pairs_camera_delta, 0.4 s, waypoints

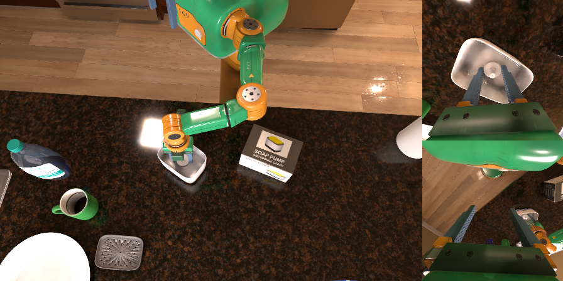R -128 -338 781, 0 39 92, 65 69 -30, 80. L -90 60 932, 1 41 91, 100 1 -2, 40. Camera 1842, 0 -39 -92

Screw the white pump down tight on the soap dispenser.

R: position x=+0 y=+0 z=+0 | L: position x=+1 y=+3 z=+9 rotation rx=-0.2 ry=+0.4 rz=+0.9 grip=-10
